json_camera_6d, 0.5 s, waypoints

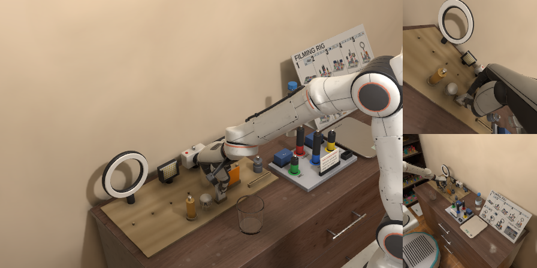R 56 158 1542, 20 72 66, -63 -42 65, 0, tips 21 52 176, 23 80 178, 9 62 93, -14 58 82, -30 58 75. Base. Camera 1862, -7 -83 -55
{"arm": {"position": [0.056, 0.158, 1.542], "rotation": [-0.747, 0.553, -0.370, -0.633, -0.421, 0.650], "gripper": 0.000, "thumb": [0.021, 0.052, 0.176], "index": [0.023, 0.080, 0.178], "middle": [0.009, 0.062, 0.093], "ring": [-0.014, 0.058, 0.082], "little": [-0.030, 0.058, 0.075]}, "base": [0.000, 0.000, 0.000]}

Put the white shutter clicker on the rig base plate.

{"arm": {"position": [0.103, 0.108, 1.521], "rotation": [-0.745, 0.559, -0.366, -0.635, -0.424, 0.645], "gripper": 0.000, "thumb": [0.028, 0.099, 0.152], "index": [0.033, 0.034, 0.152], "middle": [0.009, 0.064, 0.089], "ring": [-0.014, 0.061, 0.079], "little": [-0.030, 0.059, 0.073]}, "base": [0.000, 0.000, 0.000]}
